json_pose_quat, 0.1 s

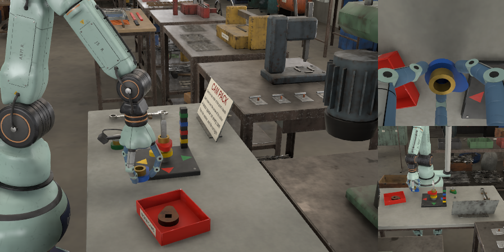R 252 -87 63, 1 -1 -100, 47 88 0, 47, tips 0 -30 146, 28 16 146, -28 16 147. Base. Camera 186 -1155 640, 17 91 -38, 98 -19 0
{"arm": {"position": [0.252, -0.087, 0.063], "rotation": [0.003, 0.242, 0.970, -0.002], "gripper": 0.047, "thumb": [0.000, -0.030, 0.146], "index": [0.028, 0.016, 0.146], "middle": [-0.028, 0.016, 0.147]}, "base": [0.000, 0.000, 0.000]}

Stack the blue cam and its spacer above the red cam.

{"arm": {"position": [0.263, -0.068, 0.091], "rotation": [0.003, 0.212, 0.977, -0.002], "gripper": 0.032, "thumb": [0.000, -0.016, 0.142], "index": [0.012, 0.007, 0.140], "middle": [-0.010, 0.006, 0.140]}}
